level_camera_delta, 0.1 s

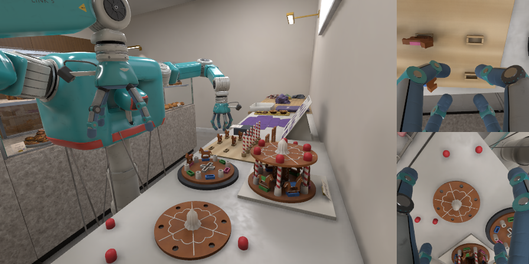R -167 88 412, 0 100 0, 46 0 89, 126, tips 0 -73 123, 72 0 123, 0 72 123, -72 0 123. L 107 249 962, -1 100 1, 26 1 -97, 44, tips 0 29 123, 29 0 123, 0 -28 123, -28 0 123. Base. Camera 1224, -1 27 96, 100 5 0

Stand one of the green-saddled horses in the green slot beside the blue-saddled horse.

R500500500 L521499551500502500499t500500500i500500500m500500500r500500500 B500500500
